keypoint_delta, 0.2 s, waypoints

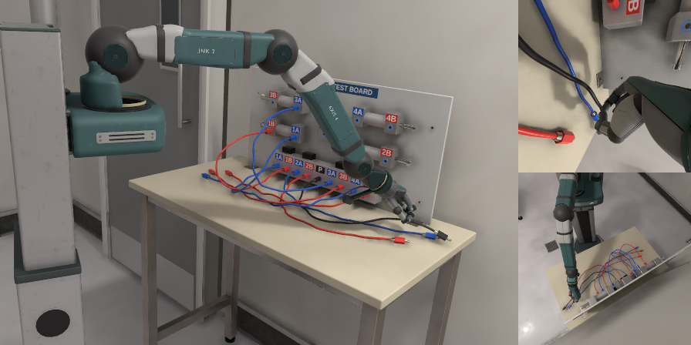R 438 504 1195, 58 74 -35, 53 -1 85, 0, tips 18 37 107, 19 52 109, 7 44 65. Base. Camera 1396, 2 31 95, 100 -5 0

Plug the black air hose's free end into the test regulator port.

R440495454487507496489507495t504524481i506477479m500501498 B500500500
